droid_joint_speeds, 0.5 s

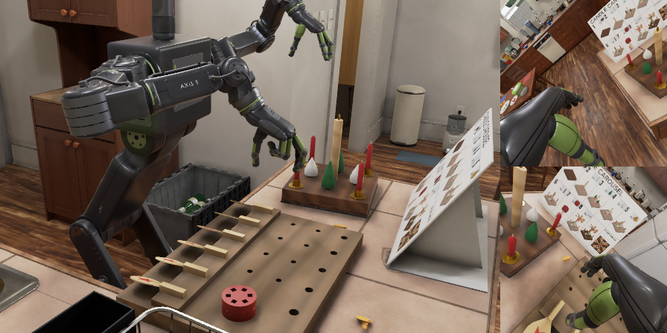R joints 94 66 -83 123 71 -72 49, 457 -222 165, -1 2 -100, 98 21 0, 76, tips 15 1 125, 24 93 125, 6 92 125, -10 40 67, -22 39 60. L joints 120 83 -71 125 96 -100 42, 340 340 320, 0 0 -100, -100 0 0, 96, tips 15 12 123, 21 -106 124, 4 -106 125, -13 -107 122, -28 -104 102. Torso joints 458. Base. Camera 813 -1186 563, -37 85 -37, 91 41 3

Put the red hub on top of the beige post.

[-0.14, 0.30, 0.07, -0.56, 0.31, 0.26, -0.90, 0.21, 0.000, 0.000, 0.000, 0.000, 0.000, 0.000, 0.000, 0.000, 0.000, 0.000, 0.000, 0.000, 0.000, 0.000, 0.000, 0.00, 0.00, 0.00, 0.00, 0.00, 0.00, 0.00, 0.00, 0.000, 0.000, 0.000, 0.000, 0.000, 0.000, 0.000, 0.000, 0.000, 0.000, 0.000, 0.000, 0.000, 0.000, 0.000, 0.000, 0.000, 0.000, 0.000]
